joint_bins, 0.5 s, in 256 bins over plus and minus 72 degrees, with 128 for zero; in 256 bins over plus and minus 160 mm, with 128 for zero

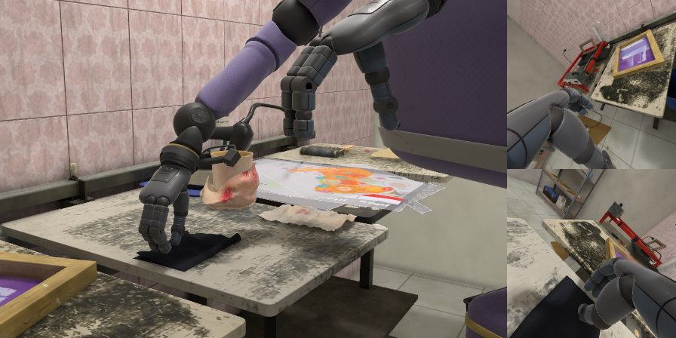R joints 23 57 -59 77 97 -20 -47, 413 -380 34, 3 3 -100, 80 60 4, 21, tips 17 22 105, 26 59 106, 7 59 106. L joints 44 10 -75 120 8 -111 78, 349 -10 252, 0 0 -100, -100 0 0, 83, tips 17 11 104, 26 -92 107, 7 -92 107. Torso joints 483. Camera 640 399 299, -43 -89 -19, -90 43 0

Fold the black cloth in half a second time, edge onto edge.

131 122 125 122 121 131 138 86 128 124 129 128 132 129 128 130 129 128 128 128 128 128 128 128 255 128 128 128 128 128 128 128 128 128 128
